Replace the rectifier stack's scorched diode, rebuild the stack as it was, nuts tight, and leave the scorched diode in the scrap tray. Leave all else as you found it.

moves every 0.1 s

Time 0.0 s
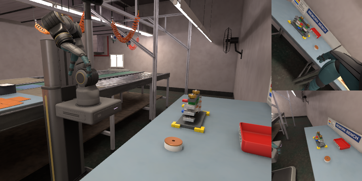C512 R448517408500600500588500453081t513490603i518589604m503590605e414466495

R501500499
R503500500
R512498504501500500500
R528495511503499501500
R548491521504499501500e498501503
R567487534505499502500e497501504
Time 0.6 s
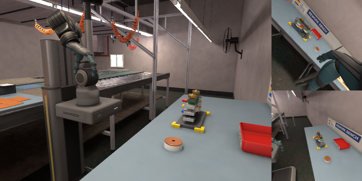C512 R454515410499600502588502453081t513490603i518589604m503590605e414466495

R580484548505499502500e494502506
R587481562e494502508
R586480574501500501500e494502509
R580480582499501500500e493503510
R569482585497501499500e492503510
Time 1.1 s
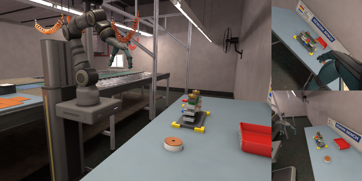C512 R487508433496600505588506453081t513490603i518589604m503590605e412467498

R556486582496501498500e492504509
R542489572496501497500e492504508
R529493557497501497500
R517495536
R509498518500500498500
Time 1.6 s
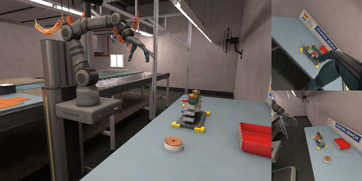C512 R504504460499600500588501452081t513490603i518589604m503590605e409468501

R504499506
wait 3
R500500499
hold
hold
R500500498
hold
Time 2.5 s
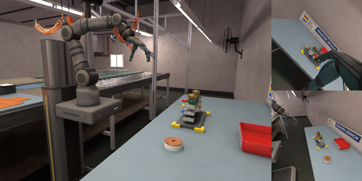C512 R505504462500600500588500452081t513490603i518589604m503590605e409468502

hold
hold
hold
B505499500
B517497500
B533495501
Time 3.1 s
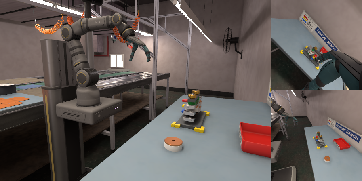C512 R506504461500600500588500452081t513490603i518589604m503590605e411468500

B547492501
B557491501
B561490501
B561490501
B555491501
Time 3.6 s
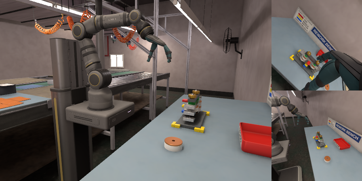C512 R529504443500600500588500452081t513490603i518589604m503590605e433468483

B545493501
B530495501
B515497500
hold
hold
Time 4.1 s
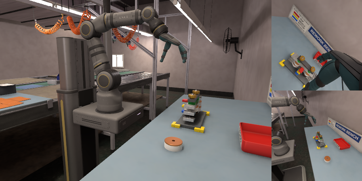C512 R540504435500600500588500453081t513490603i518589604m503590605e444468475

hold
R501500499
hold
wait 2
R500505499e500505500
R500513499e500513500
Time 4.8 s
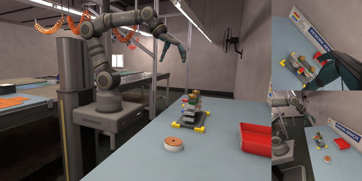C512 R539504435500600500588500453081t513490603i518589604m503590605e443468475

R500522499e500522500
R501529499e500527500
R501531499e500529500
R501528499e500529500
R500519499e500522500
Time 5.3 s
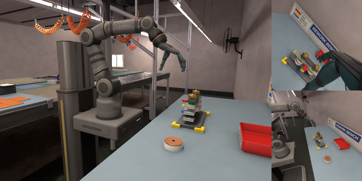C512 R539515435500600500588500453081t513490603i518589604m503590605e443478475

hold
hold
hold
R501500499
R503494499500502500500t500506501i500494501m500494500
R506488499500505500500t500511501i500489501m500488500
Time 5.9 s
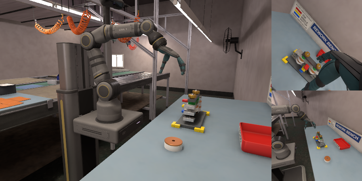C512 R539517435500600500588500452081t513491604i518587605m503588605e444481475

R513488498500513500500t500511501i500487501m500488500
R522494496500522500500t500512500i500489500m500488500
R532504495500532500500t500511500i500490500m500489500
R539513494500538500500t500513500i500493500m500495500
R542520493500542500500t500501500i500500499
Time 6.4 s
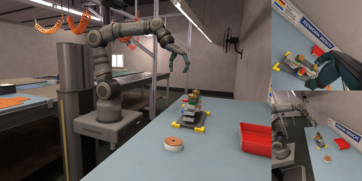C512 R548515434500600500570500428048t513509605i518569606m503570605e454478475

R543526493500544500500t500503500i500498500m500498500
R543532493500544499500t501521496i500485498m500491499
R541536494500542499500t500501500i500498500m500498500
R531537495499532499500t500495500i500503500
R520533496499520499500
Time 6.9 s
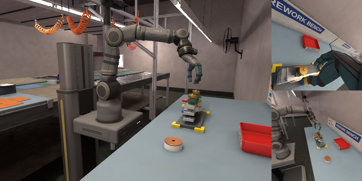C512 R564527431499600501520501402038t513516604i518565605m503567605e478478463

R509523498m500501500
hold
hold
hold
hold
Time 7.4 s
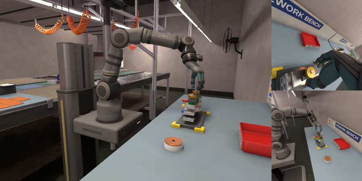C512 R566533431500600500512500401045t513511604i518568605m503568605e482479461

hold
R500506498t500506500i500495500m500495500
R500511497
R500514497i500495500m500495500
R501511498t500504500i500495500m500495500
R500507499t500504500i500495500m500495500
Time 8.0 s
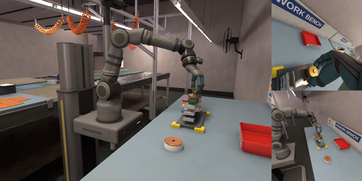C512 R566537430500600500513500401031t513517604i518561605m503561605e482479461

Rt500504500i500495500m500495500
Rt500504500i500495500m500495500
Rt500499500i500495500m500495500
Ri500501500m500495500
Rt500505499i500497499m500499499
Rt501515497i500491498m500497499
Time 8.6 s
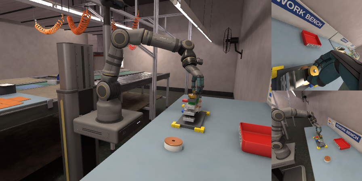C512 R566537430500600500513500401024t513519604i518557605m503555605e483479461

Rt501519495i499488496m500495497
Ri499489497m500494498
Ri499488496m500493497
hold
Rt501518495
R500500499501490500500i499488497
R500500499501472500500t501519494i499487496
R499500499500454500500m501493498
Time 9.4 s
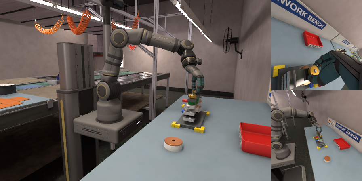C512 R566537430500600500521500402022t513521604i517556605m503555605e481479461

R499500500500442500500t501520494
R499500500500438500500t500521493i500486495
R499500500500437500500t500523492i500484494m501492497
R500500499500438499500
R500500499500439499500t499522493m500491497
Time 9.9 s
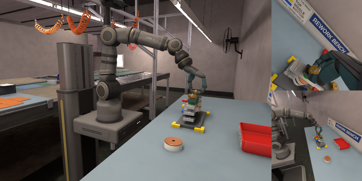C512 R566537431498600501585502448021t514522604i518556605m504555605e470477467

R500500499500439498500
R500499499500437498500
R500499499500443498500
R500499499500460498500
hold
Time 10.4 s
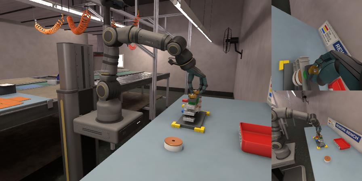C512 R566537431500600499597500522021t514522604i518556605m503555605e475478461

R500500499501492500500
hold
hold
hold
R501500499t499519494i499486496m501492497
Rt500508498i499494499m500497499
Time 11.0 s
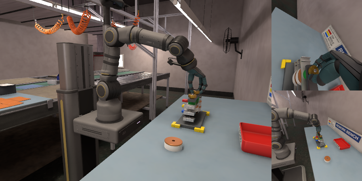C512 R566537431500600500596500529021t514522604i518556605m503555605e476478460

R502500499t500499500i500501500m500501500
R503500500t500499500
R504500500t500499500i500502500m500502500
R505500501t500499500i500502500m500503500
R506500501t499497500i500505500m500505500
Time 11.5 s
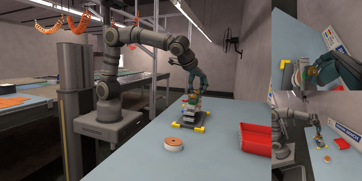C512 R567537431500600500596500529030t514516605i518559605m503558605e476478459

R507500500t499493499i500510500m500510500
R512500494t498493499i500508500
R517500489
R523500491
R526500499t499501500m501501500
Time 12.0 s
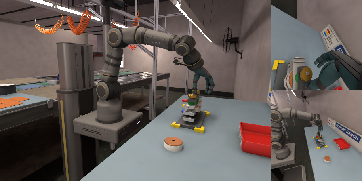C512 R573537428500600500596500529049t512506604i518567605m503567605e480479456

R522500512t499503500
R515500521t500504500i499500500
R502500526t503506501
R489500526t505506501
R477500517t508503501
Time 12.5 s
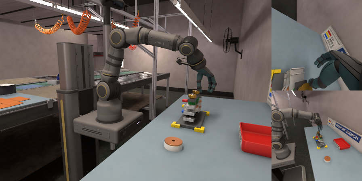C512 R577537436500600500596500529038t508516604i517567605m504568605e482480457

R471500504t509498501
R475500487t507495501
R484500476t503493501
R498500472t500494500
R511500475t497496500
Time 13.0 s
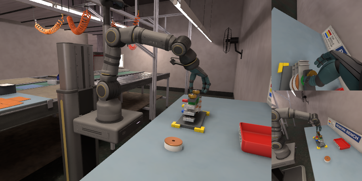C512 R570537432500600500596500529046t520509605i517567605m504568605e477478459

R521500484t494498500
R526500496t492502500
R524500510t493506500
R516500521t496509499
R503499527t500510499
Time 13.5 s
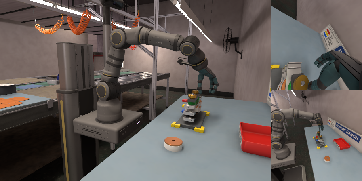C512 R577537432500600500596500529047t506508604i517567605m504568605e484480455

R490499527t504509500
R478499517t507505501
R472500504t508500501
R475501488t507495501
R484501476t504492501
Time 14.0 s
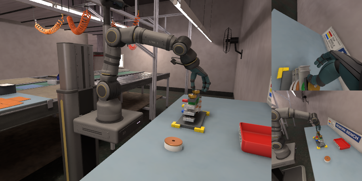C512 R570537436500600500596500529036t517519604i517567605m504568605e477478460

R498500471t501490501
R511500473t497490501
R521500483t493493500
R526500495t491500500
R523500510t491506500
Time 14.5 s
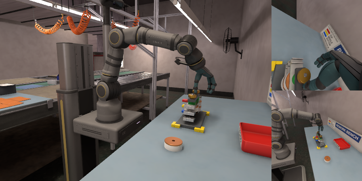C512 R575537429500600500596500529053t513502604i517567605m504568605e482480456

R516500521t494509500
R503499527t499510500
R490499527t504510500
R478500518t508507501
R472500505t510501501
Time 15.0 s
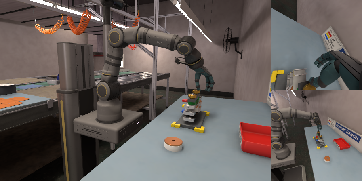C512 R574536437500600500596500530035t509520603i517567605m504568605e480479458

R475501488t509495501
R484500476t505491501
R498500471t501490501
R510500473t497490501
R521500482t493493500
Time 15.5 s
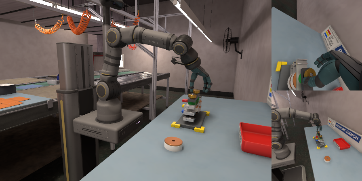C512 R571536430500600500596500529050t521505605i517567605m504568605e479479458

R526500495t491500500
R524500510t491505500
R516500522t494508500
R503499527t499510500
R490499526t504510500
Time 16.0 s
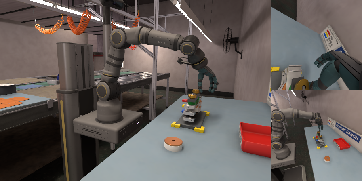C512 R577536433500600500596500529044t503511603i517567605m504568605e483480456

R478500517t508507501
R471500505t510500501
R475501488t509494501
R484501476t505490501
R498500472t501489501
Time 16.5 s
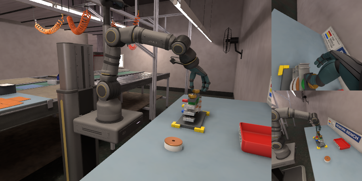C512 R569536434500600500596500529039t520516604i517567605m504568605e477478460

R510500473t497490501
R521500483t493494500
R526500495t492500500
R524500511t492505500
R516500522t495508500
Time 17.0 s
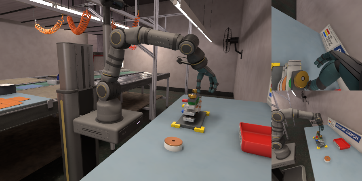C512 R577536430500600500596500529049t510506604i517567605m504568605e483480455

R502499527t499507500
R489499526t502505500
R477499515t505501501
R472500502t504498501
R476500487t503496501
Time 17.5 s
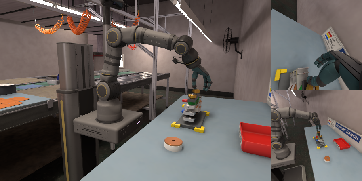C512 R572536437500600500596500529039t514516605i517567605m504568605e478478459

R483500477t500494500
R487500477t498495500
R488500483t497497499
R491500491t498499500
Rt499501500
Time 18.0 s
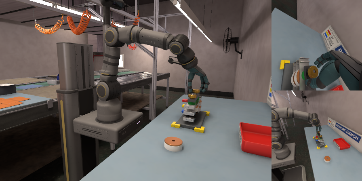C512 R567536431500600500596500529046t513509605i517567605m504568605e476478460

hold
R499500499
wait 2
Rt500505500i500495500m500495500
hold
Rt500505500i500495500m500495500
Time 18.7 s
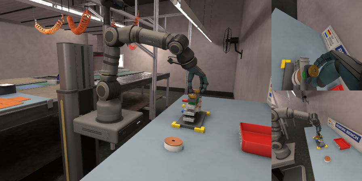C512 R566536430500600500596500529036t513514605i517563605m504563605e476478460

Rt500505500i500495500m500495500
Rt500504500i500495500m500495500
Rt500505500i500495500m500495500
Rt500505500i501500500m500494500
Rt500505500i500501500m500495500
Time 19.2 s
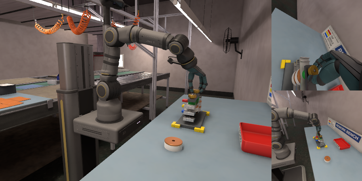C512 R566536430500600500596500529025t513520605i518559605m504557606e476478460

Rt500502500i500498500m500499500
Rt500506498i500494499m500498498
Rt500511497i500491498m500496498
Rt501514496i500491498m500495498
R500499499t500509498i499494499m500496499
R501498499
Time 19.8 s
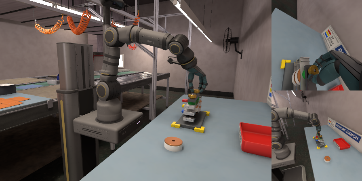C512 R566536430500600500596500529023t513522604i518558605m504557605e476478460

R501496500
R501496500
R500496499
hold
R500498499
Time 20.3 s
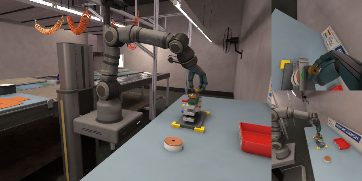C512 R566535431500600500596500529023t513521604i517558606m504556605e476478460

hold
hold
hold
R500497499
R500493499
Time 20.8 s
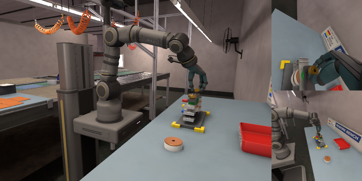C512 R566535431500600500596500529023t513521604i517558606m504556605e476478460

R500487499
R500483501500501500500
R500484510500507500500
R501489521500514499500
R502503537500525500500
